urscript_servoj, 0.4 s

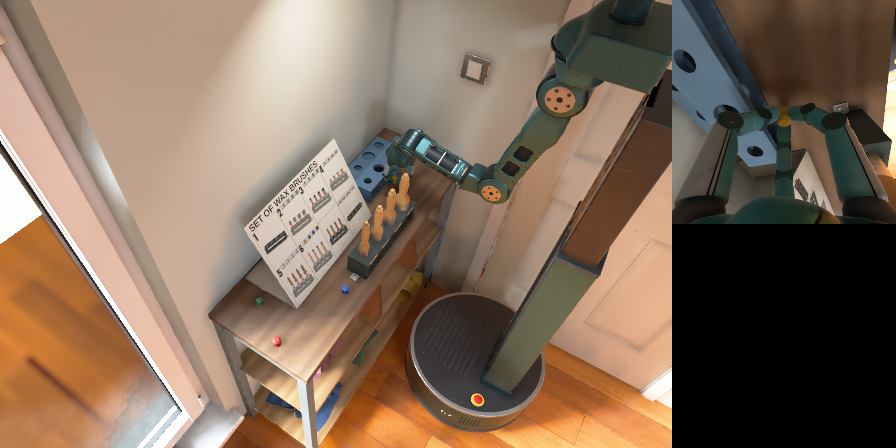R joints 0 6 97 -32 -73 -125, 475 -58 68, 9 -1 -100, -61 79 -6, 12, tips 0 -14 152, 12 7 152, -12 7 152. Torso joints 802. Base. Camera 18 1042 1233, 34 -54 -77, -84 -54 1
servoj([0.0006, 0.0974, 1.6973, -0.5647, -1.2781, -2.1845])
rq_move(235)
set_thumb([0.000, -0.014, 0.152])
set_index([0.012, 0.007, 0.152])
set_middle([-0.012, 0.007, 0.152])
set_torso([0.802])
set_base([0.000, 0.000, 0.0000])

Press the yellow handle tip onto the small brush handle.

servoj([-0.2259, 0.1408, 1.9017, -0.4216, -1.4208, -2.5060])
rq_move(255)
set_thumb([0.000, 0.006, 0.140])
set_index([-0.013, -0.008, 0.134])
set_middle([0.013, -0.008, 0.134])
set_base([0.000, 0.000, -0.0003])
